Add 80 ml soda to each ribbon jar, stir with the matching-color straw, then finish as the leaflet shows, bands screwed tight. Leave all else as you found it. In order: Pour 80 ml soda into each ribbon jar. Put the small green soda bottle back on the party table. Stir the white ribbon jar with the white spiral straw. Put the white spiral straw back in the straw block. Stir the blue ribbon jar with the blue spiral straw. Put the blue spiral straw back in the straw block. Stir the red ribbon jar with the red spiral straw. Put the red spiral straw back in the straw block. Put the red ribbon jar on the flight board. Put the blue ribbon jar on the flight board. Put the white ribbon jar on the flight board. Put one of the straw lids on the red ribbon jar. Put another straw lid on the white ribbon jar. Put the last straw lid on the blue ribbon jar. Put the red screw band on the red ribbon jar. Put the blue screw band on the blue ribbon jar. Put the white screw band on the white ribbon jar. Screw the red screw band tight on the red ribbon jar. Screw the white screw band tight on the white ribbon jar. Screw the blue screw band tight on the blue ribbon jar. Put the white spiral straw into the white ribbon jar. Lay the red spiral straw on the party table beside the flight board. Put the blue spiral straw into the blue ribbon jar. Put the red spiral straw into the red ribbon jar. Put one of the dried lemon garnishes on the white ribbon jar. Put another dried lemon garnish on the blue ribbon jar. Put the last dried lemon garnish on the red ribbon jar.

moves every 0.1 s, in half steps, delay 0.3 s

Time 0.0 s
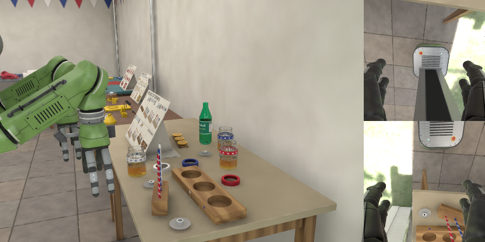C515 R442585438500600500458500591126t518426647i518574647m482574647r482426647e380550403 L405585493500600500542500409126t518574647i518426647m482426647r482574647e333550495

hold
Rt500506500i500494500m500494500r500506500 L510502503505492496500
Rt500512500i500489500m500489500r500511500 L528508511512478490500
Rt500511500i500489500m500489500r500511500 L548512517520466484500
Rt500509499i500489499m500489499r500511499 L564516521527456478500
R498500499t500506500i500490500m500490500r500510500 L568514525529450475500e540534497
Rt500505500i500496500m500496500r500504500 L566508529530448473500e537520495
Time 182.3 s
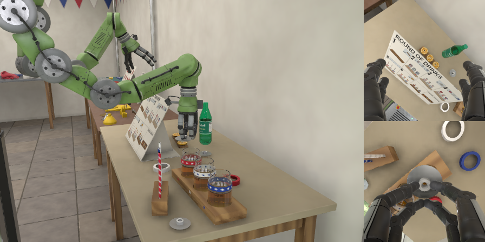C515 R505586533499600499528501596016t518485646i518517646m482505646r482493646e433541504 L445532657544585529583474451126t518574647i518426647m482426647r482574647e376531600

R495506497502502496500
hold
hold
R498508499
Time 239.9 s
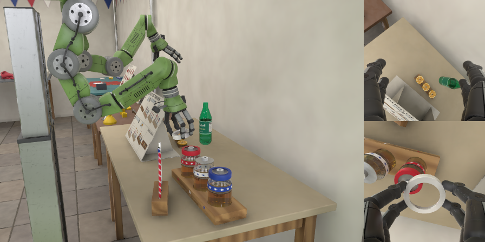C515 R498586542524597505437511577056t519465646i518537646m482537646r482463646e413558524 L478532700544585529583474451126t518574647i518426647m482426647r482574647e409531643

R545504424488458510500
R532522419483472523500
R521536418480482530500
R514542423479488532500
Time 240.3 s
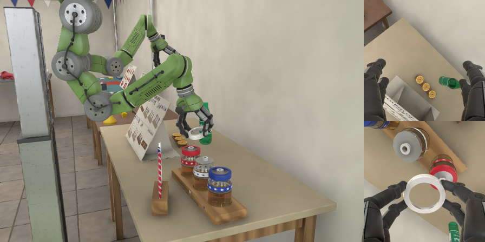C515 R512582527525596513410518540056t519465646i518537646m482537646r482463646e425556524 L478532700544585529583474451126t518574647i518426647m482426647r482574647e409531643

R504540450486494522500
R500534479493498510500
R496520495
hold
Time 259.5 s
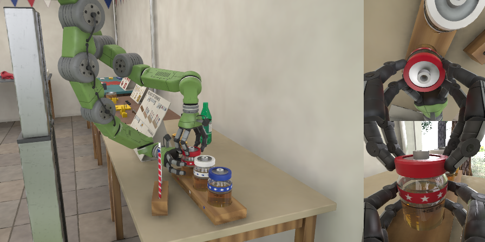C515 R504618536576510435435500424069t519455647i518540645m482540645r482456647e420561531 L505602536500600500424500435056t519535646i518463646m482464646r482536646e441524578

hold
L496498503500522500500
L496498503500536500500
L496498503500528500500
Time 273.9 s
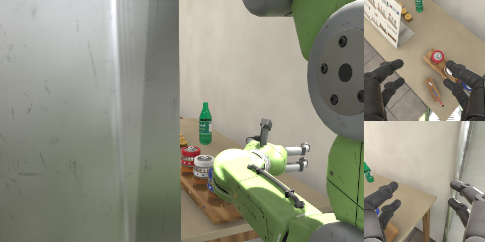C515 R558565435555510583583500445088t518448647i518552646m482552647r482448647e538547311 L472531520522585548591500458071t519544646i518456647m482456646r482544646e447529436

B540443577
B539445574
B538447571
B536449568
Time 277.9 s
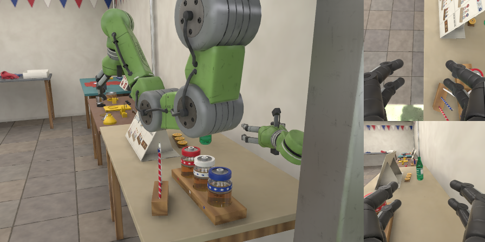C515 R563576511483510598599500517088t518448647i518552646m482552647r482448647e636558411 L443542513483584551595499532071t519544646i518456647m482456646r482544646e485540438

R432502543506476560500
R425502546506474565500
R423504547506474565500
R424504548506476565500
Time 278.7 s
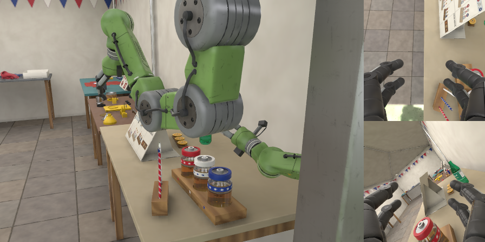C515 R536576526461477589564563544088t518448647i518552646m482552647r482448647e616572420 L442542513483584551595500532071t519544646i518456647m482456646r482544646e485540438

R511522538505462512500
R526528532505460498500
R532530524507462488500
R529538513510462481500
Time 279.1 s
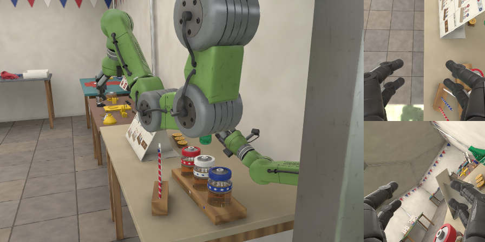C515 R530579535448462576532574559088t518448647i518552646m482552647r482448647e605574431 L442542513483584551595499532071t519544646i518456647m482456646r482544646e485540437

R521542500517462477500
R510548485524464472500
R502552471530466469500
R495550463533468468500
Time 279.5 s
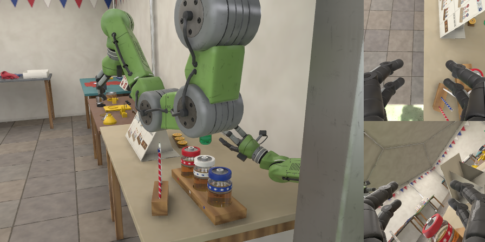C515 R536586538426463556520567572088t518448647i518552646m482552647r482448647e602574439 L443542513483584551595499532071t519544646i518456647m482456646r482544646e485540437

R492550460535468469500
R490548459537468470500
R489550458537466470500
R488548459538466468500
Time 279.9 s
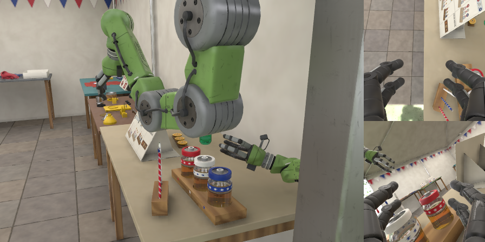C515 R536597530408472529514546588088t518448647i518552646m482552647r482448647e602573450 L442542513483584551595499532071t519544646i518456647m482456646r482544646e485540437

R489548460538468468500
R489544462536470471500
R490538468531474476500
R492528477523480483500
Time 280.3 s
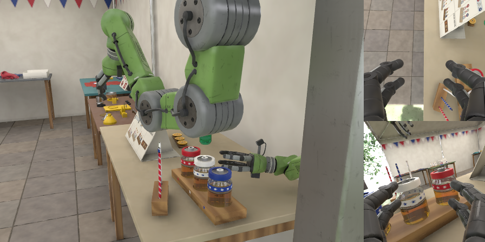C515 R534608519400490501499520598088t518448647i518552646m482552647r482448647e602571458 L443542513483584551595499532071t519544646i518456647m482456646r482544646e485540437

R494518486516486488500
R494510494508492493500
hold
R498502504
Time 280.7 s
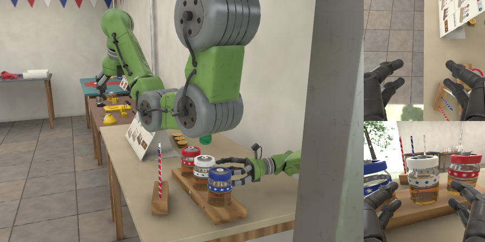C515 R533616512402507484484502599088t518448647i518552646m482552647r482448647e601570460 L443542513483584551595499532071t519544646i518456647m482456646r482544646e485540437

hold
hold
hold
hold
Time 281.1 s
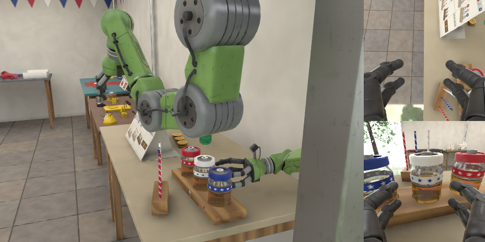C515 R532616511402510482482500598088t518448647i518552646m482552647r482448647e601570460 L442542513483584551595499532071t519544646i518456647m482456646r482544646e485540437

R499504506
R500504509
hold
hold
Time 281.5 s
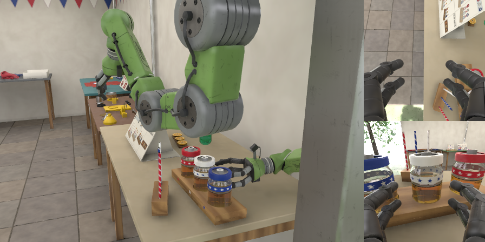C515 R532616511402510482482500598088t518448647i518552646m482552647r482448647e601570460 L442542513483584551595499532071t519544646i518456647m482456646r482544646e485540437

R498502504
hold
L505504503501490494500t500504500i500496500m500496500r500504500
L519512499500472482500
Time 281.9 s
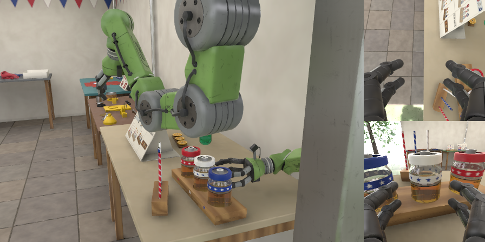C515 R533617511402510482482500598088t518448647i518552646m482552647r482448647e601569461 L442542513483584551595499532071t519544646i518456647m482456646r482544646e485540437

L532520495502452471500i500496500
L544526494502434462500
L550530491501426455500
L550530491502424454500
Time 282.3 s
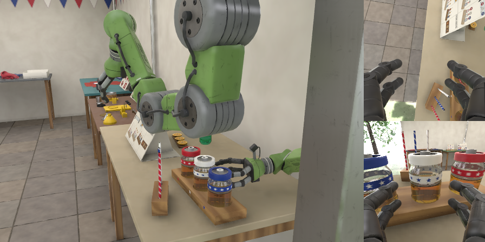C515 R532617511402510482482500598088t518448647i518552646m482552647r482448647e601570461 L445544512484586549589491545077t519547646i518453647m482453646r482547647e486541437

L550532491501424455500
Re504510475 L549532492501422455500e530510469
L548532494500422457500e532504465
L548532494499422459500e530506466
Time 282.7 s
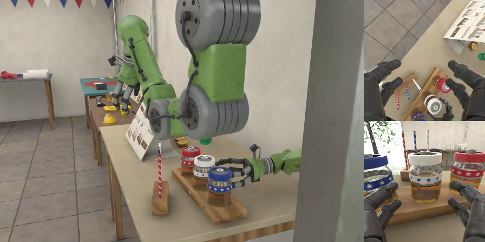C515 R532617511402510482482500598088t518448647i518552646m482552647r482448647e601570461 L456550509487589543545467583079t519547646i518452647m482452646r482548646e491545436

Re503508477 L548532496500422462500e530506466
L546532499499420463500e528510469
L545532501498418465500e526510473
L544532503496418466500e525510475
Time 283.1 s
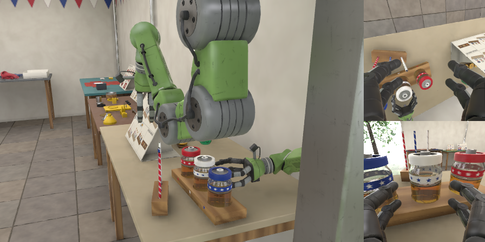C515 R532616511402510482482500598088t518448647i518552646m482552647r482448647e601569461 L468557507492593537480462590079t519547646i518452647m482452646r482548646e496547433

L543532505495418468500e523508478
L544532507494416469500e523502478
Re505512473 L544532507493416471500e522502480
L542532507494416474500e518504483
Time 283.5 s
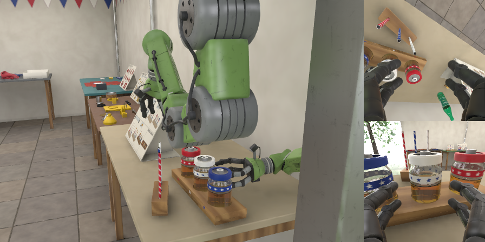C515 R532617511402510482482500598088t518448647i518552646m482552647r482448647e601569461 L478564506495595531423476560079t519547646i518452647m482452646r482548646e500549430

L542534507493416476500e518508483
L541532508493416476500e517508484
L541532508493414478500e517508484
L541532508493414483500e520510484
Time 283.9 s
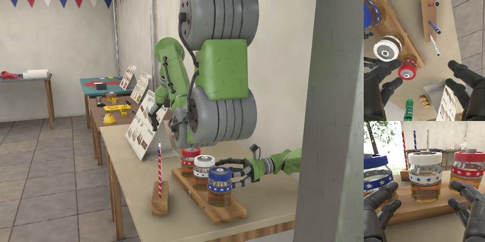C515 R532617511402510482482500598088t518448647i518552646m482552647r482448647e601570461 L488571506497597524400496502079t519547646i518452647m482452646r482548646e503549430

L541530508494414486500e519510485
L544532507494412486500
L544532507493412487500
L541532508492412489500e517508493
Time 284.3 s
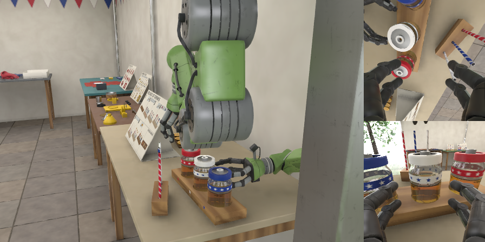C515 R532617511402510482482500598088t518448647i518552646m482552647r482448647e601570461 L497578507498599517420508441079t519547646i518452647m482452646r482548646e506550431

L541532508491412491500e517500493
L541532508491414491500e516502495
L537530506490420493500e514504496
L533526506492430494500e513506493
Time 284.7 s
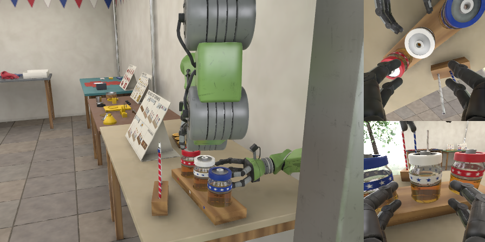C515 R533616512402510482482500598088t518448647i518552646m482552647r482448647e601570461 L507585508497600509474508404079t519547646i518452647m482452646r482548646e510552434

Re505510473 L526520507496446495500e509512491
R498502504 L515512506497466496500
L507506504499482497500
L501504503499492497500
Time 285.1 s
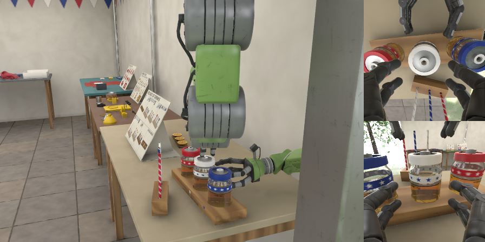C515 R533617511402510482482500598088t518448647i518552646m482552647r482448647e601570461 L515591508498600501530502405079t519547646i518452647m482452646r482548646e512552437

hold
hold
hold
hold
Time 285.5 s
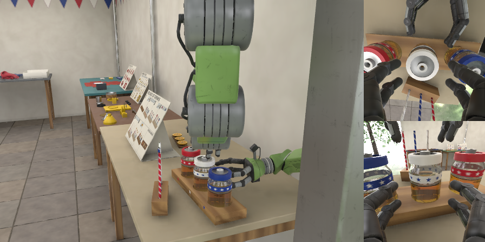C515 R533617511402510482482500598088t518448647i518552646m482552647r482448647e601570461 L517592508500600500542500409079t519547646i518452647m482452646r482548646e513553438

hold
L498502508
L497504510
L496502507
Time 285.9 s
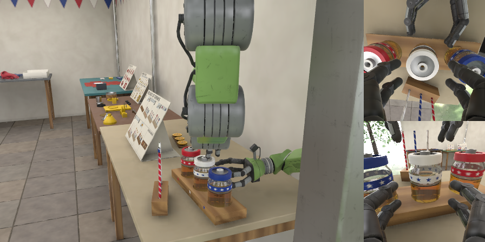C515 R533617511402510482482500598088t518448647i518552646m482552647r482448647e601570461 L517592508500600500542500409079t519547646i518452647m482452646r482548646e513553438

hold
hold
R488502501 L498510504
R473504499 L498520504
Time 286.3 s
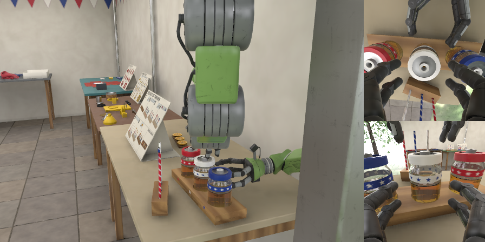C515 R533617512402510482482500598088t518448647i518552646m482552647r482448647e601570461 L516592509500600500542500409079t519547646i518452647m482452646r482548646e513553439

R458506498 L498522504
R450508496 L498520504
R450508496
R454506496 L498504504
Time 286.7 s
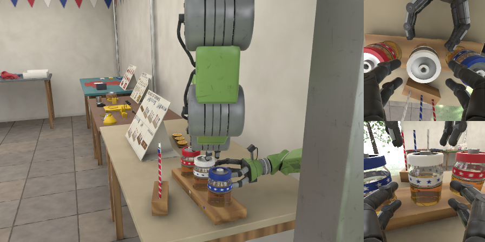C515 R529617511402510482482500598088t518448647i518552646m482552647r482448647e600570461 L516595509500600500542500409079t519547646i518452647m482452646r482548646e513554439

R467504498
R479504500
R490504502501500498500
hold
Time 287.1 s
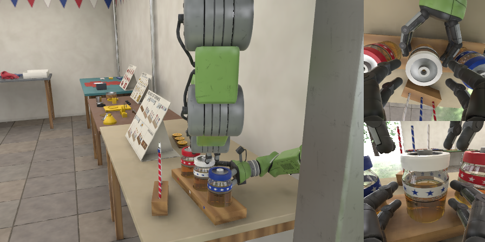C515 R519618509402510482482500598088t518448647i518552646m482552647r482448647e597570462 L516597509500600500542500409079t519547646i518452647m482452646r482548646e513556438

hold
hold
Rt500506500i500494501m500496500r500505500 L500510504t500494500i500505500m500505500r500495500
L500518504
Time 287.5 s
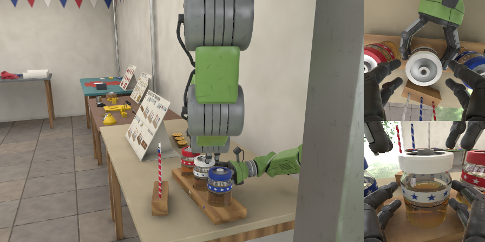C515 R517618509402511482482500598088t518448647i518552646m482552647r482448647e596570461 L516597509500600500542500409079t519547646i518452647m482452646r482548646e513556438

Ri500494500m500496500r500505500 L498520504i500505500m500505500r500495500
Ri500495500m500496500r500505500 L498520504t500495500i500505500m500505500r500495500
Ri500501500m500496500r500505500 Lt500495500i500505500m500505500r500495500
R498502504t500501500i500501500m500496500r500505500 L499504502i500505500m500505500r500495500
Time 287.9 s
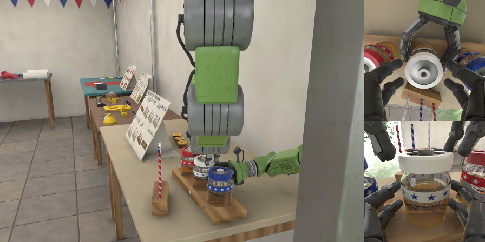C515 R517618509402511482482500598079t518453647i518548647m482549647r482452647e596570461 L516599509500600500542500409071t519542646i518456647m482456646r482544646e513556438

Rt500502500m500500499r500505500 Lt500496500i500505500m500505500r500495500
Rt500503500m500501500r500505500 Lt500495500i500505500m500501500r500495500
Rt500504500r500505500 Li500507500m500507500r500494500
Rt500504500r500499500 Lt500487498i500521496m500522496r500479496
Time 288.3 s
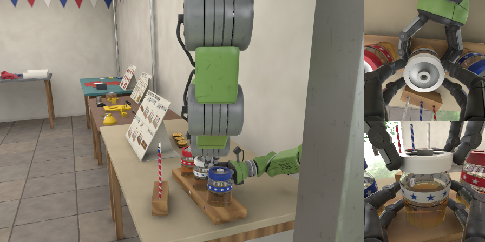C515 R517618509402511482482500598078t518454647i518548647m482547647r482457647e596570461 L516601509500600500542500409061t519538646i518461647m482459646r482540647e513557438

Rt500505500r500499500 Lt500477494i500535490m500536490r500466490
Rt500500499 Lt500475493i500538488m500539488r500463488
Rt500509499i500485499m500485499r500515498 L498502504500504500500t499475493i500537488
Rt500520497i500470496m500470496r500530494 L498504504500528500500
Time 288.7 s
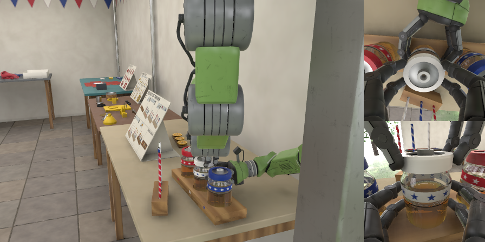C515 R517618509402511482482500598075t518458647i518548647m482548647r482459647e596570461 L516601509500600500542500409056t519535646i518463647m482461646r482537647e513557438

Rt500528494i500460492m500460492r500540489 L498506504500554500500
L498508504499578502500
L498508504499594502500
Rr500537489 L500508504500602500500
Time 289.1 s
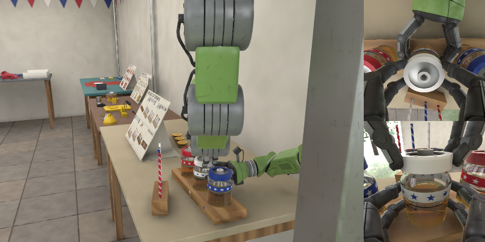C515 R517618509402511482482500598070t518460647i518546646m482545647r482461646e596570461 L516601509500600500529500404055t519534646i518464646m482462646r482537646e513557437

L498508504500602500500
L500506504500602500500
L500506504500602500500
L500506504500604500500
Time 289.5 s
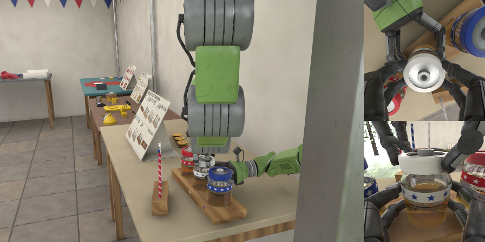C515 R517618509402511482482500598069t518461646i518546646m482545647r482461646e596569462 L516602509500600500461500408054t519535646i518464646m482462646r482537646e513556437

L500504504500604500500
L502504505500602500500
L502506505500602500500
L502506505500604500500
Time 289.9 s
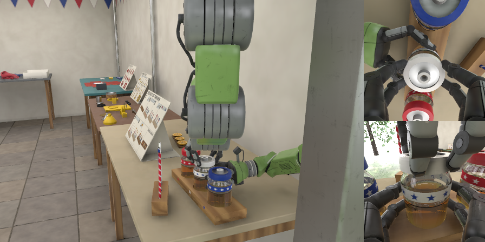C515 R517618509402511482482500598069t518461646i518546646m482545647r482461646e596570462 L516602509500600500408500461054t519535646i518464646m482462646r482537646e512553437

L502504505500604500500
L502504505500602500500
L503504504501602498500
L503504504501604498500
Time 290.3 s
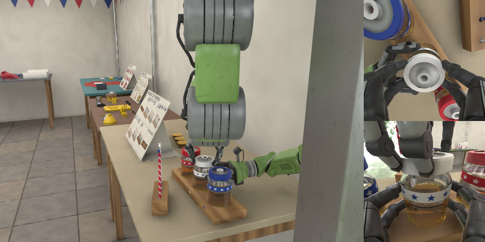C515 R517618509402511482482500598069t518461646i518546646m482545647r482461646e596570461 L516602509500600500406500535055t519535646i518464646m482462646r482537646e512551437

L503504504500604500500
L503504504500602500500
L503506504500602500500
L503506504500602500500
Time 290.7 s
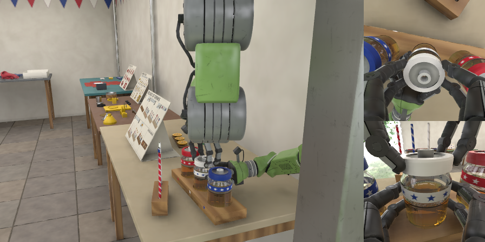C515 R517618509402510482482500598069t518460646i518546646m482545647r482461646e596570461 L516602509500600500457500590055t519535646i518464646m482462646r482537646e512548436

L504506502500600500500
L504506502498588499500
L504506502498572499500
L501506503501556498500
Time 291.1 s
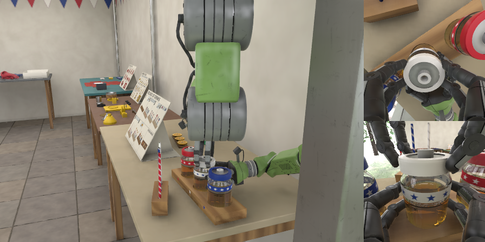C515 R517618509402510482482500598069t518460646i518546646m482545647r482461646e596570461 L516602509499600500531500595055t519535646i518464646m482462646r482537646e513546436

L502506501501544498500
L502506501498538499500
L504506502498538499500
L502508501498538499500
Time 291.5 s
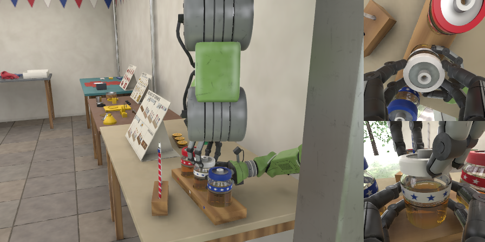C515 R517618509402510482482500598069t518460646i518546646m482545647r482461646e596570461 L516602509500600501573500569055t519535646i518464646m482462646r482537646e513544436

L502508501498538499500
L502508501498538499500
L502506501500538500500
L502508501500538500500
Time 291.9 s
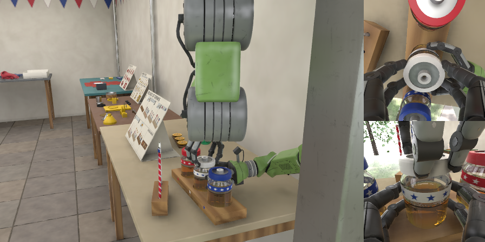C515 R517618509402511482482500598069t518460646i518546646m482545647r482461646e596570461 L516602509499600500589500546055t519535646i518464646m482462646r482537646e513543436

L502508501498538499500
L502508501498540499500
L502508501498540499500
L502506501498532499500
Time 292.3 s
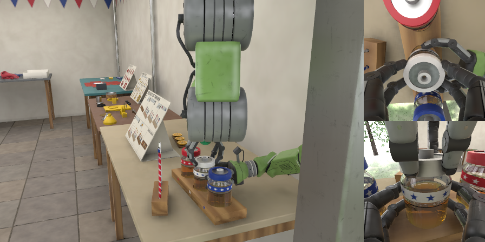C515 R517618509402511483483500598069t518460646i518546646m482545646r482461646e596570461 L516602509499600501598500521054t520534646i518464646m482462646r482537646e513542435

L502508501498524499500
R498502504500500500500 L500500504500496500500i501536488m501536489r501463488
R498502504500498500500 Li501536488m501536489r501463488
L500500504i501536488m501536489r501464488
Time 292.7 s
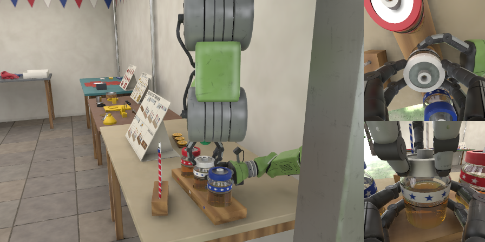C515 R517618509402511485484500599069t518460647i518545646m482544646r482460647e596570460 L516602509500600501600500501054t521534646i518464646m482463646r482537646e512541436

Li501536488m501536489r501464488
Li501536488m501536489r501464488
L500500504500508500500i501536488m501536489r501464488
L500500504500524500500i502536488m502536489r502464488
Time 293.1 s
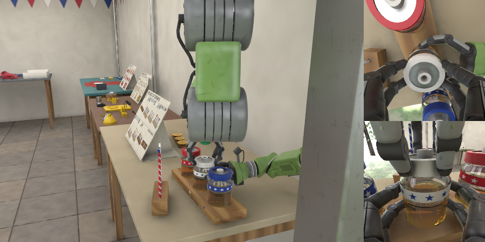C515 R517618509402510485485500599069t518460647i518545646m482544646r482460647e596570459 L516602509500600501600500505054t520534646i518464646m482463646r482537646e512541436

L500500504500534500500i502536488m502536489r502464488
L500500504500526500500i502536488m502536489r502463488
Ri500464493m500465493r500540487 Li502536488m502536489r502463488
Li502536488m502536489r502463488
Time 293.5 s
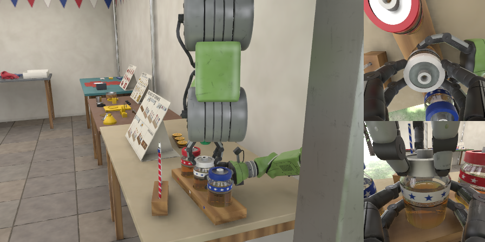C515 R517618509402511486486500599069t518459647i518544646m482544646r482460647e596570459 L516602509500600501600500497054t521534646i518464646m482463646r482537646e512541436

Li502536488m502536489r502463488
R498502504500500500500 Li502536488m502536489r502463488
Li502536488m502536489r502463488
Lt497476492i502536488m502536489r502463488
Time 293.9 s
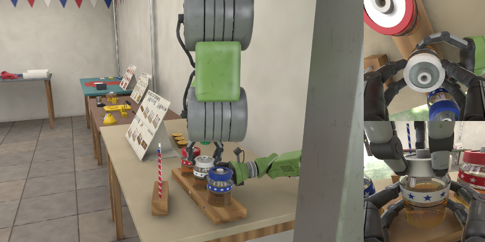C515 R517618509401510488488500599069t518459647i518544646m482544646r482460647e597571458 L516602510500600501600500492054t521534646i518464646m482463646r482537646e512541436

Li502536488m502536489r502464488
Rt500521496i500473496m500473496r500531492 L498500504500506500500t498481495i502528493m502528494r502472493
Rt500507499i500491500m500491500r500511499 L498500504500492500500t499494499i501510499m501510499r501490499
Rt500499500i500501500m500501500r500499500 L500500504500480500500t500501500i500499500m500499500r500501500
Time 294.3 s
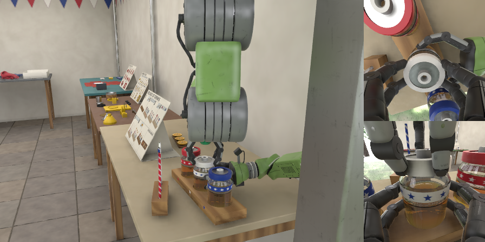C515 R517618509401510491491500600069t518459647i518544646m482543646r482460647e597572456 L516602510500600501600500491054t521534646i518464646m482463646r482537646e512541436

Rt500499500i500501500m500501500r500499500 L500500504498486499500t500501500i500499500m500499500r500501500
Rt500499500i500501500m500501500r500499500 L500498504498496499500t500501500i500498500m500499500r500502500
Rt500498500i500502500m500502500r500499500 L498488504t500502500i500498500m500499500r500502500
R501500503500496500500t500494500i500505500m500505500r500494500 L498476504t500507500i500495500m500496500r500505500
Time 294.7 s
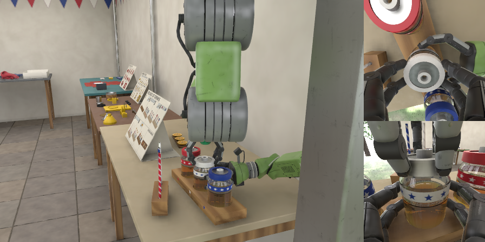C515 R517618509401510489489500599073t518457647i518546646m482545646r482458647e597571456 L516602510500600501600500501057t521536646i518463647m482461646r482538646e512541436

R513500505500492500500t500491500i500507501m500507501r500491500 L498470504t499509500i500494500m500494500r500507500
R526498507500492500500t500494500i500504501m500504501 L499474502t498506500i500496500m500496500r500504500
R542498511t500498500i500501500r500496499 L500484504m500499500r500501500
R552496512i500499500
